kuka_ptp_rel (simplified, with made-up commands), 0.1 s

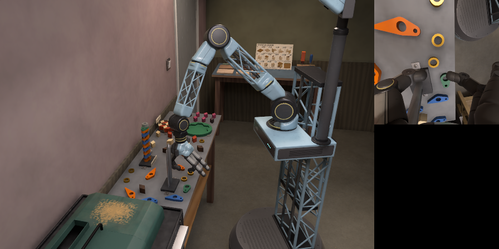R joints 19 41 29 119 -32 31 -118, 597 59 66, -7 5 -100, -86 50 9, 41, tips 0 -33 158, 30 125 157, 0 31 160, -30 125 157. Torso joints 557. Base. Camera 708 1483 1017, -8 -90 -43, -99 10 -2

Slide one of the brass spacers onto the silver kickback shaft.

PTP_REL {A1 -0.29, A2 0.43, A3 -0.42, A4 0.00, A5 -0.34, A6 -0.47, A7 0.23}
GRIP(41.5)
